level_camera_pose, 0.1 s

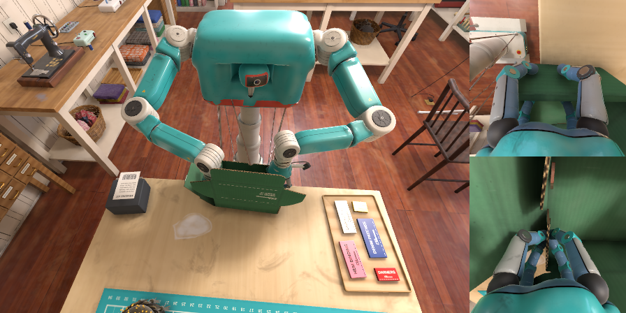R -84 731 366, 1 100 0, 65 0 -76, 0, tips 0 -7 122, 7 0 123, 0 6 122, -9 0 122. L 148 738 407, 0 100 -6, 67 -4 -74, 44, tips 0 29 123, 29 0 123, 0 -29 123, -29 0 123. Base. Camera 1683, -2 81 58, 100 2 0
R479683341501600500565500424000t500500500i500500500m500500500r500500500 L537684352500600494567496426044t500500500i500500500m500500500r500500500 B500500500

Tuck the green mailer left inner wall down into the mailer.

R479683341500600501565501424000t500527477i462500458m500464462r538500461 L537685348499597475567482428044m500499500
